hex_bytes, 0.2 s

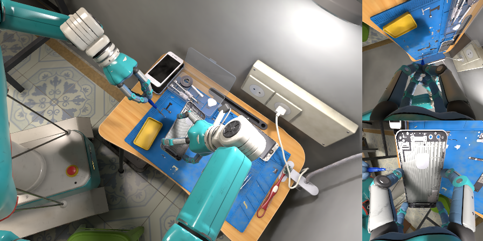R 37 655 207, -50 82 28, 15 40 -90, 96, tips 0 -55 124, 53 0 124, 0 54 123, -56 0 124. L -66 612 304, 60 68 -41, 26 32 91, 4, tips 0 8 122, 9 0 123, 0 -9 123, -10 0 124. Base. Camera 785, 4 93 36, 100 -5 0

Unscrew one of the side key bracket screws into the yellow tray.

8008008008008008005C58008008008008008008008008008008008009DF76D8E37907D8800FFF800800800800800800800800800800800800800800800
